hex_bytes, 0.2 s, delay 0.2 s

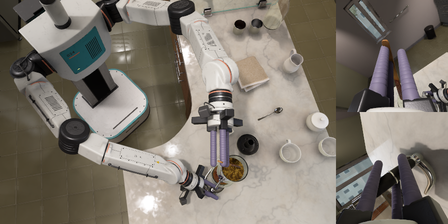R 177 1177 29, 74 59 -33, -67 70 -24, 37. L 126 680 93, -4 8 -100, -91 40 7, 22. Camera 1238, -2 95 32, 100 2 0

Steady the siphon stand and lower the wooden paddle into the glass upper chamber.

800800800800800800C256568678228287DF7F9FDD
